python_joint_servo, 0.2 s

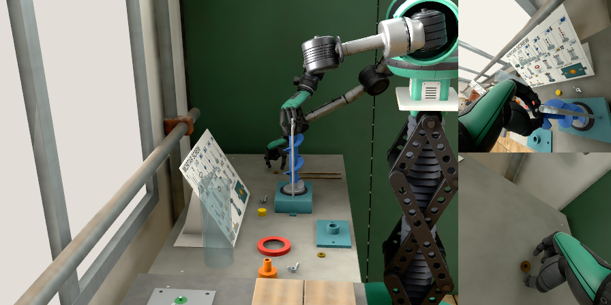R joints 23 24 -42 57 4 -38 54, 524 -260 31, 0 0 -100, 97 -25 0, 26, tips 15 18 124, 15 75 125, 6 43 74, -10 40 66, -21 39 59. L joints 80 14 -106 97 54 -104 121, 405 39 277, -14 18 -97, -79 -62 0, 19, tips 14 -29 124, 24 -65 125, 5 -62 125, -10 -40 62, -21 -39 56. Torso joints 441. Base. Camera 166 1783 795, 25 -91 -32, -97 -25 -5
right.servo_j([0.406, 0.423, -0.726, 1.001, 0.068, -0.658, 0.950])
right.gripper.move(0.026)
right.move_thumb(0.015, 0.018, 0.124)
right.move_index(0.015, 0.075, 0.125)
right.move_middle(0.006, 0.043, 0.074)
right.move_ring(-0.010, 0.040, 0.066)
right.move_little(-0.021, 0.039, 0.059)
left.servo_j([1.403, 0.237, -1.849, 1.700, 0.945, -1.824, 2.115])
left.gripper.move(0.019)
left.move_thumb(0.014, -0.029, 0.124)
left.move_index(0.024, -0.065, 0.125)
left.move_middle(0.005, -0.062, 0.125)
left.move_ring(-0.010, -0.040, 0.062)
left.move_little(-0.021, -0.039, 0.056)
torso.move(0.441)
base.move(0.000, 0.000, 0.000)

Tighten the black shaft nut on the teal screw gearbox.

right.servo_j([0.406, 0.423, -0.726, 1.000, 0.068, -0.657, 0.950])
right.move_middle(0.006, 0.044, 0.074)
right.move_ring(-0.010, 0.040, 0.065)
right.move_little(-0.022, 0.039, 0.060)
left.servo_j([1.427, 0.273, -1.881, 1.771, 0.887, -1.756, 2.020])
left.gripper.move(0.005)
left.move_thumb(0.018, -0.058, 0.114)
left.move_index(0.022, -0.050, 0.120)
left.move_middle(0.005, -0.051, 0.120)
left.move_ring(-0.010, -0.040, 0.059)
left.move_little(-0.021, -0.040, 0.054)
